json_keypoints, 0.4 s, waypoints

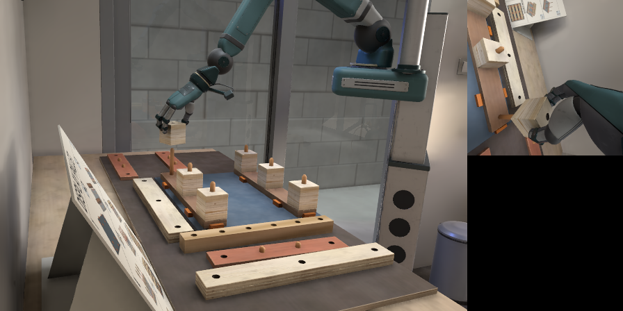R 561 386 187, 38 -16 -91, 39 92 0, 50, tips 16 13 124, 23 79 125, 7 78 125. Base. Camera -51 1488 414, 34 -91 -24, -93 -36 5
{"arm": {"points": [515.5, 405.7, 296.3, 547.3, 354.2, 186.9, 574.7, 418.6, 187.0], "thumb": [15.6, 13.4, 124.4], "index": [23.5, 78.6, 125.2], "middle": [6.8, 78.3, 125.3]}, "base": [0.0, 0.0, 0.000]}

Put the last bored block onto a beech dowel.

{"arm": {"points": [515.3, 405.4, 251.9, 551.6, 359.7, 143.5, 572.8, 411.2, 143.1], "thumb": [16.4, 29.2, 122.4], "index": [22.8, 71.0, 124.3], "middle": [6.5, 69.7, 123.4]}}
